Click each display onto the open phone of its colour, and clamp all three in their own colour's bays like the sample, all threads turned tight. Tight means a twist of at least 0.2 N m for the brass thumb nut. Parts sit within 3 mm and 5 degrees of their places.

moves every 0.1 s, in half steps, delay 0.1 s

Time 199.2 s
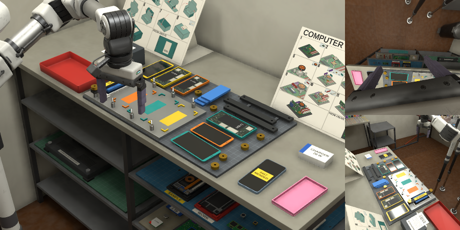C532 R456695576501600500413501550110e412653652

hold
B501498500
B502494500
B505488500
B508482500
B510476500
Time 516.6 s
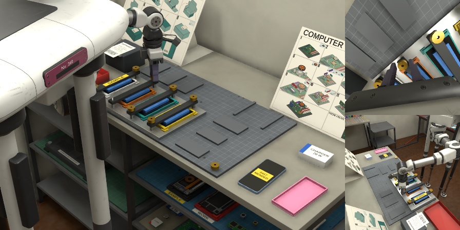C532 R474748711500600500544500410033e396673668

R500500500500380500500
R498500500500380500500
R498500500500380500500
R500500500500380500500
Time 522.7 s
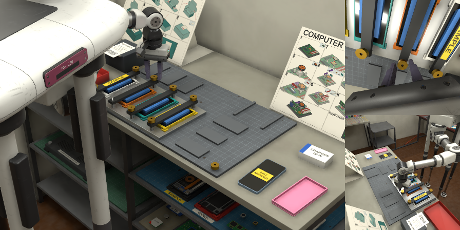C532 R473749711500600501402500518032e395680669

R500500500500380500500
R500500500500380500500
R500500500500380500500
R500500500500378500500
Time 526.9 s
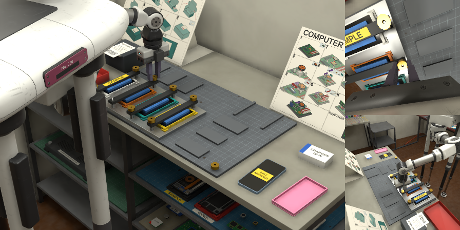C532 R474749711500600500586500551023e399666667

R500500500500608498500
R500500500500608500500
R500500500500606500500
R500500500500606498500
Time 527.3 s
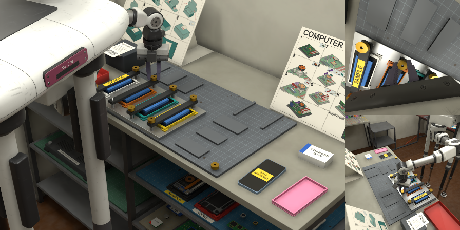C532 R473749711500600500598500479023e397670668

R500500500500606498500
R500500500500608500500
R500500500500606500500
R500500500500592500500
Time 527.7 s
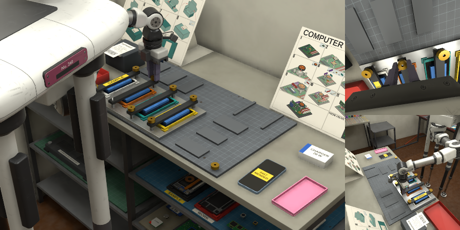C532 R473749711500600501558501419023e396673668

R500498500500578500500
R502498500500570500500
R502498500500570500500
R502498500500570500500
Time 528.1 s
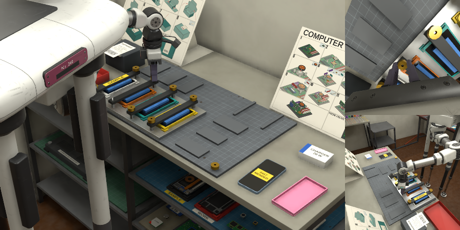C532 R473749711500600501507501400023e396675668

R500498500500568500500
R500498500500568500500
R500498500500570500500
R502498500500570500500
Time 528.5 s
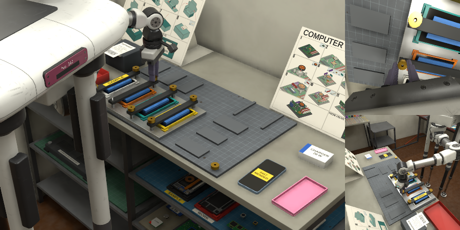C532 R473749711500600501461501408023e395676668

R502498500500568500500
R500500500500490500500
hold
hold
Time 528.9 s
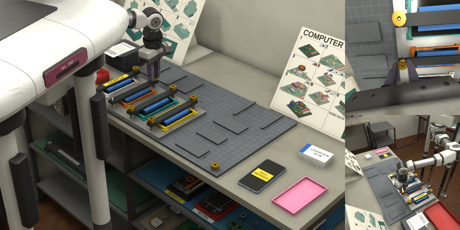C532 R473749711500600501446501416023e395677669

hold
hold
R500500500500498500510
R500500500500498500509
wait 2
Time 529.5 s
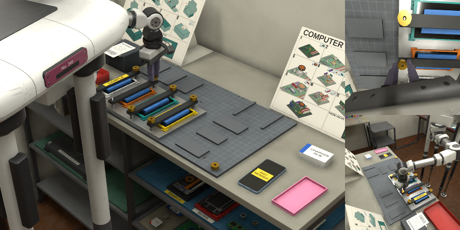C532 R473749711500600501448501414032e395677669

hold
hold
R500488500
R501474496
R510466476500494500503
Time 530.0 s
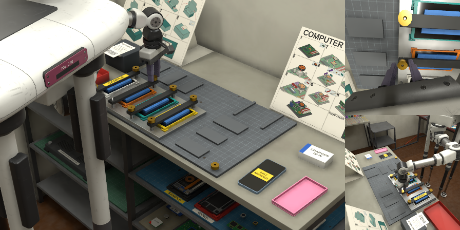C532 R473748711500600501449501414032e395676668

R520466447500490500500
R533478419500484500500
R539490402500482500500
R543500395500480500500
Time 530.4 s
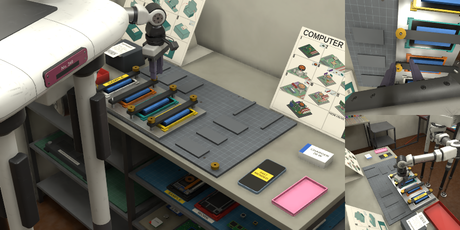C532 R478742699500600501456501410035e395671667

R543500393498478500500
R544500391498478500500
R543498393498480500500
R543500393500480500500
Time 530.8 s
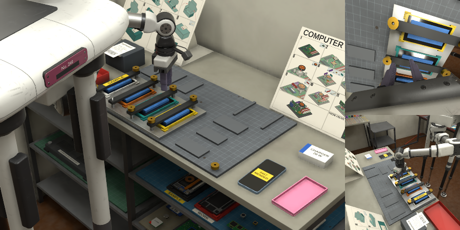C532 R486742680500600501468501405035e398668668

R541500393500478500500
R541500393500478500500
R543500393498478500500
R543500393498480500500
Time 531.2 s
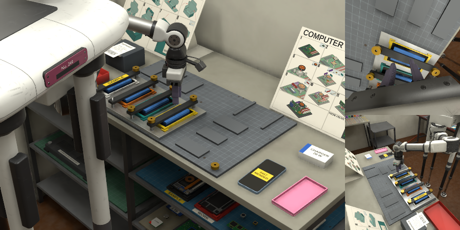C532 R495742659500600501482501402035e407665669

R543500393498480500500
R543500393500480500500
R543500393500478500500
R543500393500478500500
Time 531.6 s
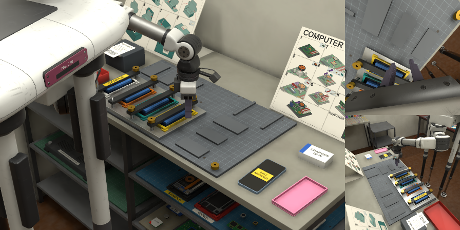C532 R504742637500600501496501400035e423662670

R543500395500478500500
R541500393500480500500
R541500395498480500500
R540500398498480500500
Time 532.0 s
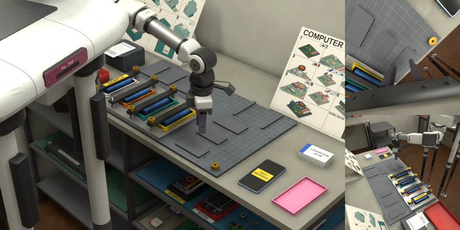C532 R513742613500600501513501401035e448660665

R538504408500480500500
R532518425500482498500
R523534446500482498500
R511544470498486500500
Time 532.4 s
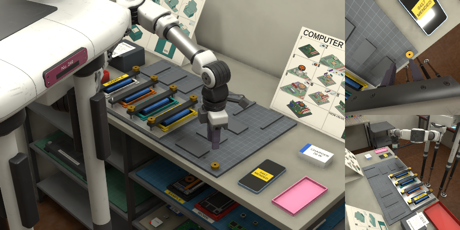C532 R520744597500600501524501403035e462659660

R505544489500490500500
R502534499500494500500
R500522500500496500500
hold
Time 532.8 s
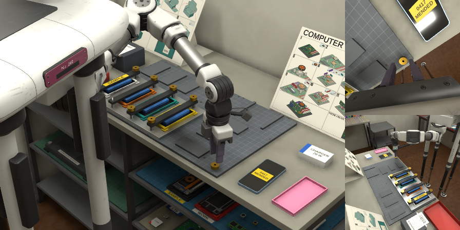C532 R522752593500600501532501405035e468663658

hold
hold
R498510500499502498500
R495522497
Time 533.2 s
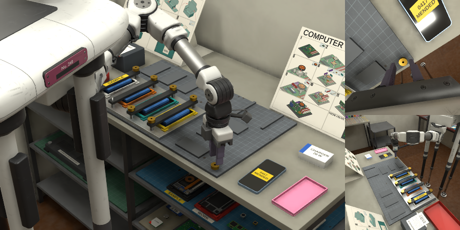C532 R522754593501600500533500405035e468664658

R495526497
R499522498
R500516500
R500512500
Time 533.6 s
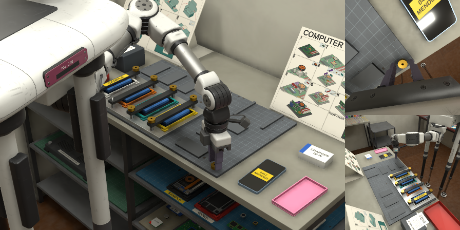C532 R521758592501600500532500405035e469666658

R500506500
hold
hold
R500500500500500498493
hold
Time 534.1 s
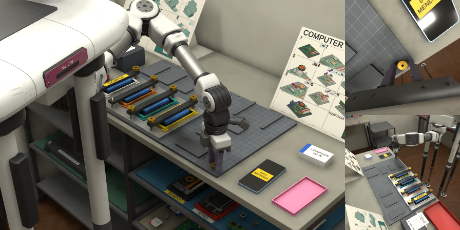C532 R521759592501600500532500405035e469667658

R500500500500500500500
hold
R500500500500500500493
hold
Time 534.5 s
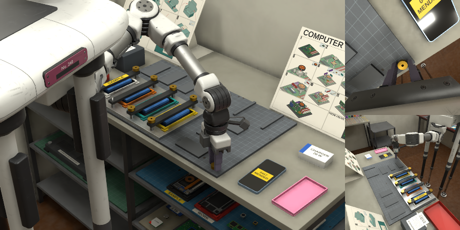C532 R521759592502600500532500405028e469667658

R500500500500500500493
hold
R500500500500500500493
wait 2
R500488500
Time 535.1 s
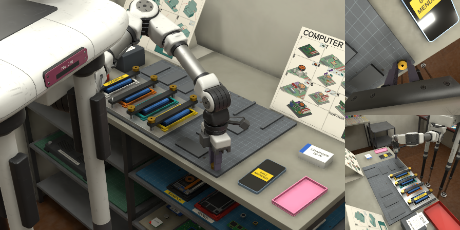C532 R521759592502600500532500405023e469667658

R500472500
R500446500
R495430503
R481422520500496500500e452484520
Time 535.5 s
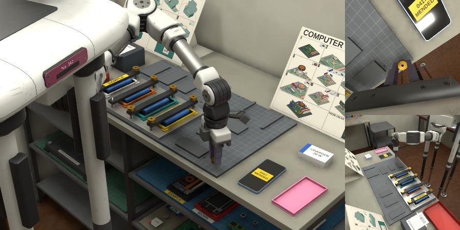C532 R521752592502600500532499405023e468664658

R462430540500490502500e428504537
R442456563500484502500e404506543
R429484576500480500500
R422500580500478500500
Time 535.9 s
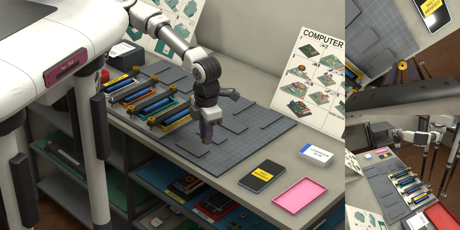C532 R510740603502600500541499409023e448662666

R422502580500478500500
R421502582500478502500
R423500583500478502500
R424500581500480500500
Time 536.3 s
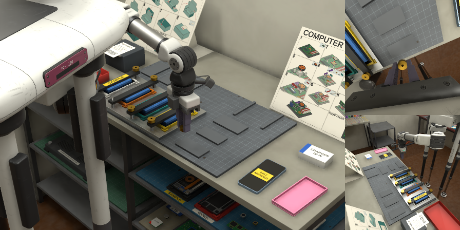C532 R496740618502600500553499415023e428661669

R424500581502480500500
R424500581502478500500
R423500583500478502500
R423500583500478502500e381512462
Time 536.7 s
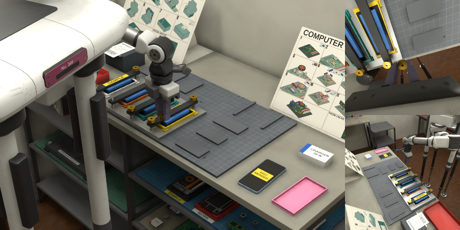C532 R481740634502600501565499424023e401661666

R421502582500480500500e390514454
R422502580500480500500
R422500580500478500500
R424500581501478502500
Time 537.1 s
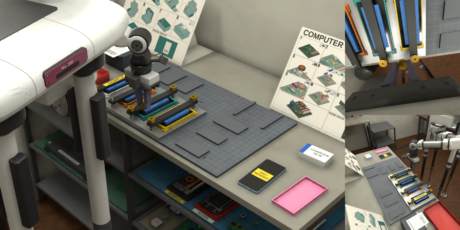C532 R465741651502600500576499435023e378663657

R426500581501478502500
R428500580502480500500
R431502574500482500500
R438504564500484500500
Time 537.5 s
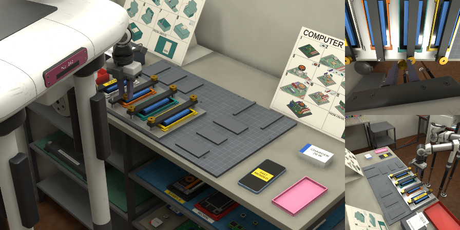C532 R449741667501600501584499447023e364664647

R448506554500484500500
R462512540502484500500
R475520529500484500500
R486524515500486500500
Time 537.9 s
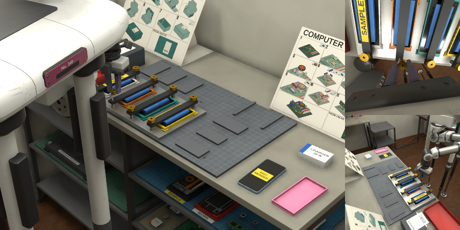C532 R439743678501600501591499458023e358666642

R495520505500490500500
hold
R500502500
hold
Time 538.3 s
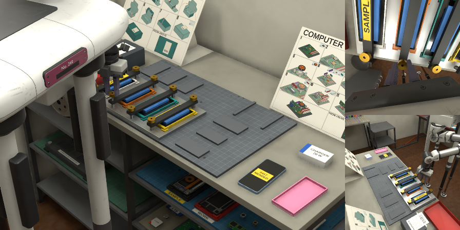C532 R438746678501600501592499462023e358667642

R500500500
hold
R500502498
R499504498500498502500
R499506498
R500508498501498502500
R500508500
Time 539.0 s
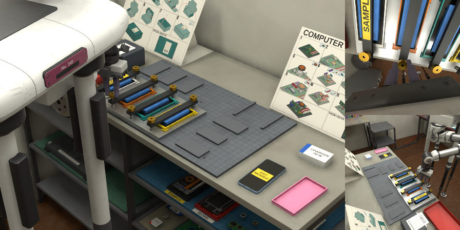C532 R438746678500600501593500463023e358667642

R500508500
R500506500
hold
hold
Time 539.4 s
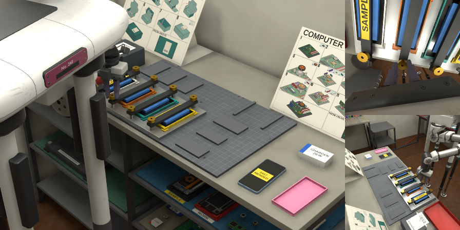C532 R438748678500600501593501463023e358667642

R500502500500544500490
R500502500500586500500
R500502500500608500500
R500502500500608500500
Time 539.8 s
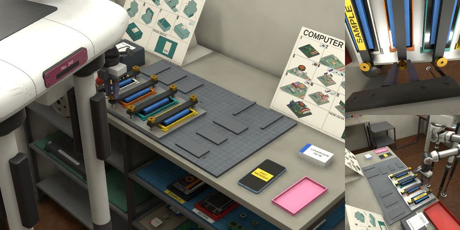C532 R438748678500600501567501425023e358669642

R500502500500610500500e498518501
R500502500500610500500
R500502500500612502500
R500502500500612502500
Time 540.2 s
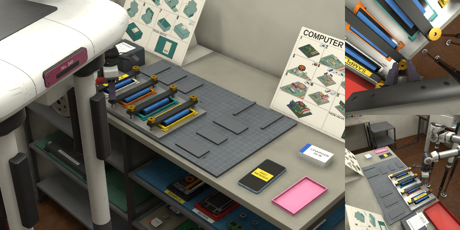C532 R438748678500600501507501400023e357671642

R500502500500610500500
R500502500498610500500
R501502502500610500500
R501502502500610500500
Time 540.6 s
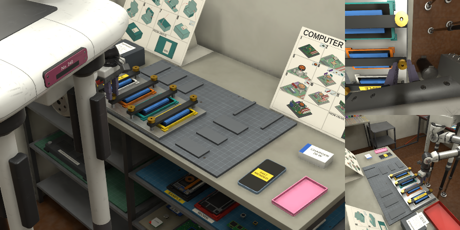C532 R438748678500600501428501430023e357673643

R501502502500610500500
R501502502500610500500
R501502502500610500500
R501502502500610500500e498518501
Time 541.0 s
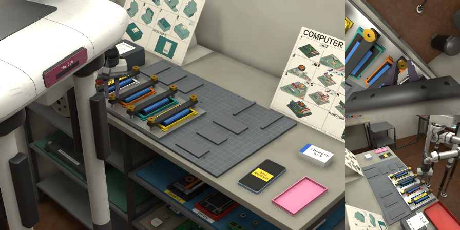C532 R438748678500600501401500490023e357675643

R501502502500610500500
R501502502500608500500
R501502502500608500500
R501502502500602500510
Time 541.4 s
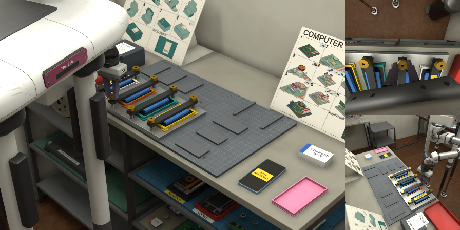C532 R438748678500600501421499561023e356677643

R501502502500568500509
hold
R502502500500506500500
hold
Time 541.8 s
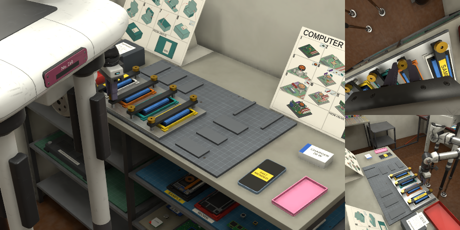C532 R438748678500600501450499587032e356678643

hold
R500500500500490500500
R500500500500452500500
R500500500500410500500
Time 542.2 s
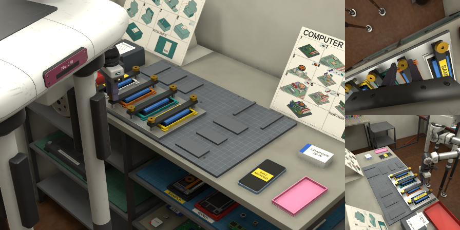C532 R438748678500600501441499580032e356678643

R500500500502386500500
R500500500502380500500
R500500500500380500500
R500500500500380500500e500498500
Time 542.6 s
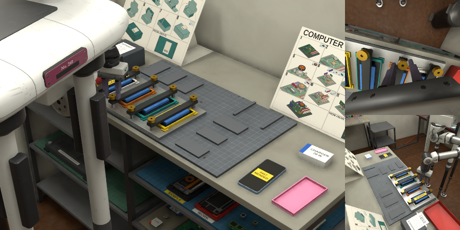C532 R438748678499600501401499512032e357675643

R500500500500380500500
R500500500500380500500
R500500500500380498500
R500500500500380498500
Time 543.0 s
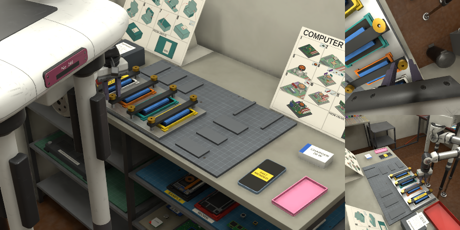C532 R438748678499600501418500443032e357675643

R500500500500380500500
R500500500500378500500
R500502500500378500500
R498500500500380500500e499494498
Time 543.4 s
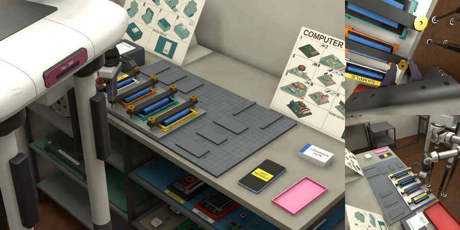C532 R438748678500600501488501401032e357672643

R500500500500380500500
R500500500500380500500
R500500500500380500500
R500500500500380500500
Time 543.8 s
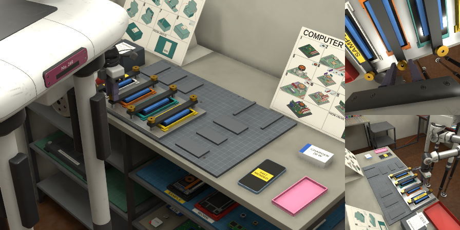C532 R438748678500600501565501424032e358670643

R500500500500380500500
R500500500500380500500e506490501
R500500500500380500500
R500500500502380500500
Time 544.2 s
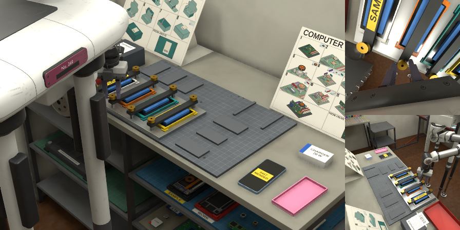C532 R438748678500600501600500508032e359667643

R500500500502380500500
R500500500500380500500
R500500500500378500500
R500500500500378500500e504486499
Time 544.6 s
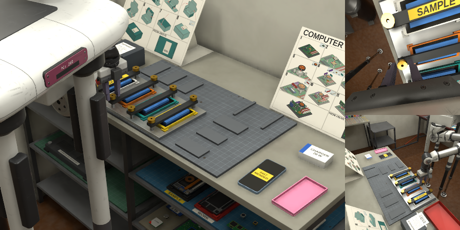C532 R438749678500600501569499573032e360664642

R500500498500380500500
R500500500500388500500
R500500500500426500500
hold
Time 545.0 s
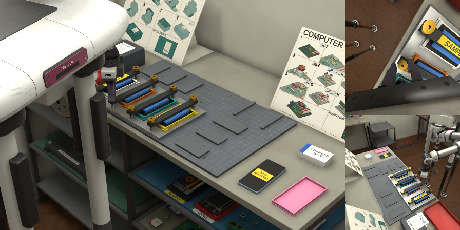C532 R438748678499600501492499600032e361660642

hold
R500500500500500500481
hold
hold
hold
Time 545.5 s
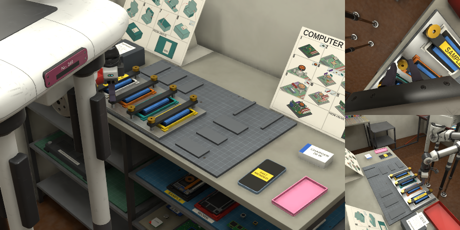C532 R438749678500600501490499599025e361660642

hold
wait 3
R500500500500546500500
R500500500500592500500
R500500500500618500500
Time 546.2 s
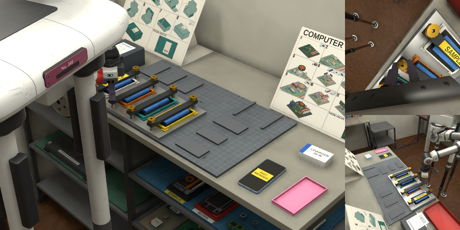C532 R438749678500600501510499600024e361661642

R500500500500620500500
R500500500500620500500
R500500500500620500500e490524500
R500500500500620500500
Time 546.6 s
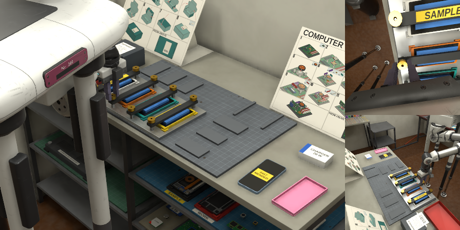C532 R438749678500600501573499568024e360664642

R500500500500620500500
R500500500500620502500
R500500500500620502500
R500500500500622500500
